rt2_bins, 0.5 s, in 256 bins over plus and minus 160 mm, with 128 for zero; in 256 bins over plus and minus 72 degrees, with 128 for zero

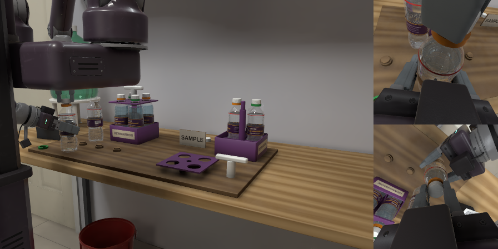R 288 238 198, 0 0 -100, -71 71 0, 30. L 296 236 91, 87 -25 -42, -27 -96 1, 63. Base. Camera -407 -617 315, 86 47 -20, 48 -88 0

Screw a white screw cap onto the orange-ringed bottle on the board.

0 128 127 128 128 128 98 196 128 128 128 128 129 128 95 128 128 128
